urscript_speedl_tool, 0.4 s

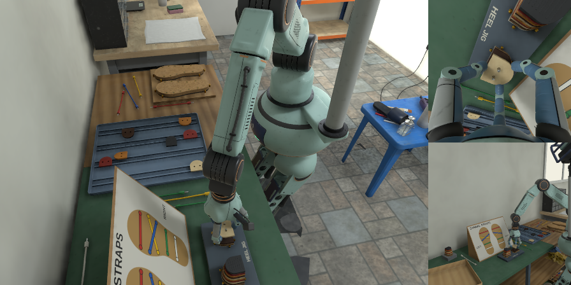R 25 727 426, 1 100 -1, -98 1 -19, 47, tips 0 -32 146, 27 16 146, -27 15 146. Base. Camera 797, 0 69 73, 100 0 0

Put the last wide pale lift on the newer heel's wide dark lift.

speedl(in_tool([0.000, 0.001, 0.059, 0.00, 0.00, 0.00]), a=5)
rq_move(198)
set_thumb([0.000, 0.000, 0.000])
set_index([0.000, 0.000, 0.000])
set_middle([0.000, 0.000, 0.000])
set_base([0.000, 0.000, 0.000])
